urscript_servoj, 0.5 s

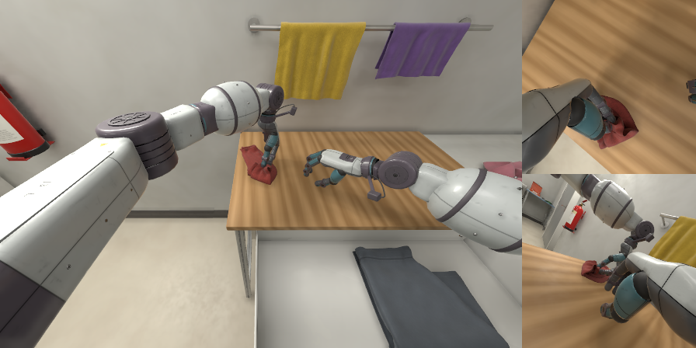R joints 74 65 -54 115 80 -26 -11, 721 -188 220, 32 35 -88, 59 66 47, 30, tips 21 33 153, 30 83 155, 6 84 154. L joints 114 8 -87 50 87 -96 21, 825 -20 198, -68 25 -69, -64 25 73, 0, tips 15 -53 151, 30 -66 155, 6 -70 155. Torso joints 382. Base. Head 0 42. Camera 236 0 673, 74 0 -67, 0 -100 0
servoj([1.3002, 1.1365, -0.9362, 1.9997, 1.4039, -0.4558, -0.1905]) # right
rq_move(190) # right
set_thumb([0.021, 0.033, 0.153]) # right
set_index([0.030, 0.083, 0.155]) # right
set_middle([0.006, 0.084, 0.154]) # right
servoj([1.9927, 0.1381, -1.5215, 0.8741, 1.5245, -1.6716, 0.3731]) # left
rq_move(255) # left
set_thumb([0.015, -0.053, 0.151]) # left
set_index([0.030, -0.066, 0.155]) # left
set_middle([0.006, -0.070, 0.155]) # left
set_torso([0.382])
set_base([0.000, 0.000, 0.0000])
set_head([0.0001, 0.7340])

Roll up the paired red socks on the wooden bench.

rq_move(189) # right
set_thumb([0.022, 0.033, 0.153]) # right
set_index([0.030, 0.084, 0.155]) # right
rq_move(206) # left
set_thumb([0.022, -0.037, 0.153]) # left
set_index([0.030, -0.079, 0.154]) # left
set_middle([0.006, -0.080, 0.154]) # left
